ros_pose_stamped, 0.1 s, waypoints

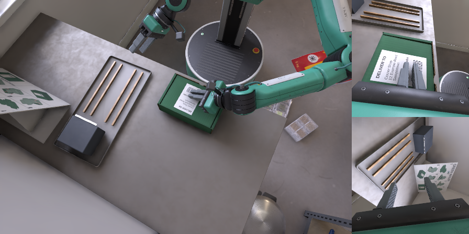R 619 -210 979, 67 -49 -56, 62 -3 78, 60. L 660 18 864, -6 -82 -57, -100 6 0, 8. Base. Camera 967 138 1588, -26 -19 -95, -41 91 -7
right_pose: {position: {x: 0.6187, y: -0.2100, z: 0.9786}, orientation: {x: 0.705, y: 0.530, z: 0.141, w: 0.449}}
right_gripper: {position: 0.0601}
left_pose: {position: {x: 0.6599, y: 0.0178, z: 0.8642}, orientation: {x: 0.607, y: -0.646, z: 0.315, w: 0.339}}
left_gripper: {position: 0.0082}
base: {forward: 0.0000, left: 0.0000, turn_left: 0.000}

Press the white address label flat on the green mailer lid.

right_pose: {position: {x: 0.6192, y: -0.2100, z: 0.9782}, orientation: {x: 0.706, y: 0.528, z: 0.139, w: 0.451}}
left_pose: {position: {x: 0.6592, y: 0.0179, z: 0.8600}, orientation: {x: 0.607, y: -0.646, z: 0.314, w: 0.340}}
left_gripper: {position: 0.0091}
base: {forward: 0.0002, left: -0.0005, turn_left: 0.000}
